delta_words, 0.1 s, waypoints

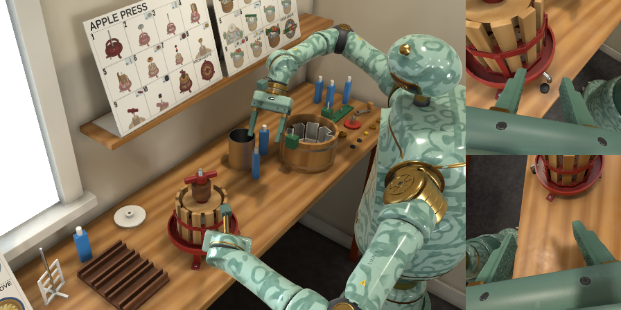R 96 804 1191, -24 80 -55, -92 0 40, 72. L -7 919 891, 1 61 79, 98 14 -12, 44. Base. Camera 1057, 0 59 81, 100 -1 0

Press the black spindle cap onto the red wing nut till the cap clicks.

R right 0 L right 3 down 93 tipaway 7 ccw 3 tipright 8 B500500501
